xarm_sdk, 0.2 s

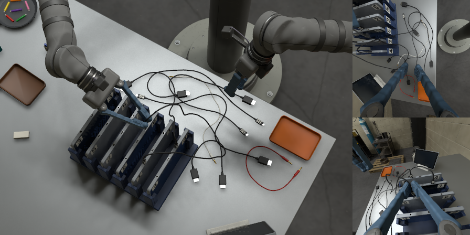R 693 -14 1047, 15 88 -45, 99 -17 0, 3. L 518 168 1046, 22 -24 -95, -89 35 -29, 20. Camera 1143 287 2444, -33 -15 -93, -37 93 -2
right.set_servo_cartesian([692.8, -14.3, 1047.3, 179.7, -63.2, 80.5])
right.set_gripper_position(19)
left.set_servo_cartesian([517.6, 167.7, 1046.1, -163.0, -7.7, -113.9])
left.set_gripper_position(134)

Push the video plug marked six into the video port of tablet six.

right.set_servo_cartesian([693.0, -16.0, 1044.4, 180.4, -62.5, 74.4])
right.set_gripper_position(0)
left.set_servo_cartesian([517.6, 167.6, 1046.2, -163.0, -7.7, -113.9])
